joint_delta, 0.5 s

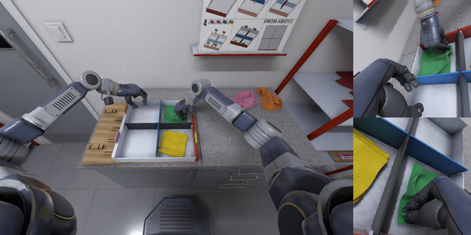R joints 15 61 -67 57 69 -74 -42, 564 -42 41, -6 -23 -97, 24 94 -24, 0, tips 13 41 126, 24 48 125, 6 51 128, -10 40 61, -21 40 55. L joints 55 76 -84 79 105 -55 -44, 566 187 158, 9 -15 -98, -52 84 -18, 28, tips 15 -25 124, 24 -68 125, 6 -69 125, -10 -41 66, -21 -39 59. Torso joints 650. Base. Head 0 52. Camera 110 1 634, 61 0 -79, 0 -100 0

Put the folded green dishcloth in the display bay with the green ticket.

R514493518522509509507501t504527490i497489496m499486492r500501496l500501497 L500500500500500500500501t500500500i500500500m500499500r500500500l500500499 B500500500
